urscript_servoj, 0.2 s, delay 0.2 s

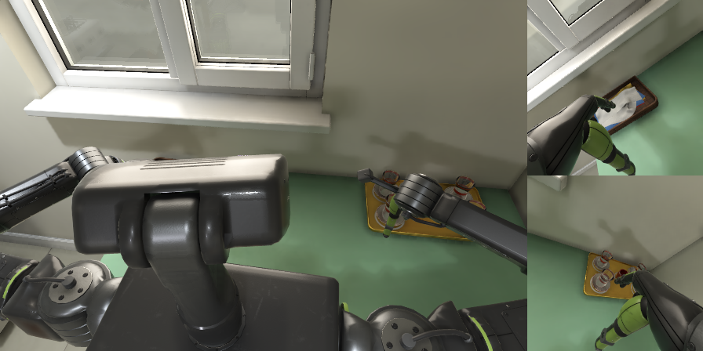R joints 92 76 -90 134 -124 84 -95, 415 -298 175, 2 6 -100, 91 -40 0, 96, tips 15 -12 123, 24 105 124, 6 106 125, -10 40 66, -21 39 59. L joints 86 89 -83 129 71 -58 45, 409 317 181, 2 -12 -99, -100 5 -2, 96, tips 15 13 123, 24 -106 124, 7 -106 125, -10 -40 66, -21 -39 60. Torso joints 381. Base. Camera -108 -97 819, 68 16 -71, 17 -98 -5
servoj([1.6038, 1.3177, -1.5634, 2.3405, -2.1699, 1.4580, -1.6500]) # right
rq_move(0) # right
set_thumb([0.015, -0.012, 0.123]) # right
set_index([0.024, 0.105, 0.124]) # right
set_middle([0.006, 0.106, 0.125]) # right
set_ring([-0.010, 0.040, 0.066]) # right
set_little([-0.021, 0.039, 0.059]) # right
servoj([1.5008, 1.5520, -1.4559, 2.2571, 1.2412, -1.0189, 0.7872]) # left
rq_move(0) # left
set_thumb([0.015, 0.013, 0.123]) # left
set_index([0.024, -0.106, 0.124]) # left
set_middle([0.007, -0.106, 0.125]) # left
set_ring([-0.010, -0.040, 0.066]) # left
set_little([-0.021, -0.039, 0.060]) # left
set_torso([0.381])
set_base([0.000, 0.000, 0.0000])

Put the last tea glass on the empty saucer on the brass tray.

servoj([1.6098, 1.3583, -1.5449, 2.4257, -2.1429, 1.4772, -1.6434]) # right
set_index([0.024, 0.106, 0.124]) # right
set_middle([0.006, 0.107, 0.125]) # right
set_little([-0.021, -0.039, 0.059]) # left
set_base([0.000, 0.000, -0.0002])
